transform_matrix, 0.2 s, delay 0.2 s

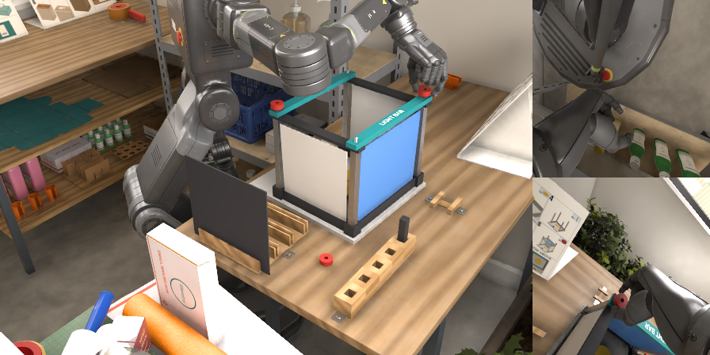R 371 -472 1072, 0 0 -100, 57 -82 1, 15, tips 15 27 124, 14 70 125, 7 44 64, -9 41 57, -22 41 52. L 56 309 388, 14 72 -68, -8 69 72, 27, tips 15 -17 124, 15 -76 126, 7 -44 74, -10 -40 66, -21 -39 59. Base. Camera -322 -1467 1629, 24 79 -56, 95 -32 -5
right matrix: 0.823 0.568 0.004 0.371 0.568 -0.823 -0.004 -0.472 0.001 0.006 -1.000 1.072; gripper: 0.015; thumb: 0.015 0.027 0.124; index: 0.014 0.070 0.125; middle: 0.007 0.044 0.064; ring: -0.009 0.041 0.057; little: -0.022 0.041 0.052
left matrix: -0.987 -0.081 0.138 0.056 0.045 0.690 0.722 0.309 -0.154 0.719 -0.678 0.388; gripper: 0.027; thumb: 0.015 -0.017 0.124; index: 0.015 -0.076 0.126; middle: 0.007 -0.044 0.074; ring: -0.010 -0.040 0.066; little: -0.021 -0.039 0.059
base: 0.000 0.000 0.000

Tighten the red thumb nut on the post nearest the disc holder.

right matrix: 0.109 0.994 -0.003 0.371 0.994 -0.109 0.002 -0.471 0.002 -0.003 -1.000 1.072; gripper: 0.019; thumb: 0.015 0.024 0.124; middle: 0.007 0.044 0.069; ring: -0.010 0.040 0.060; little: -0.022 0.041 0.053
left matrix: -0.987 -0.081 0.139 0.055 0.045 0.690 0.722 0.309 -0.154 0.719 -0.678 0.389; index: 0.015 -0.075 0.126; ring: -0.010 -0.040 0.065
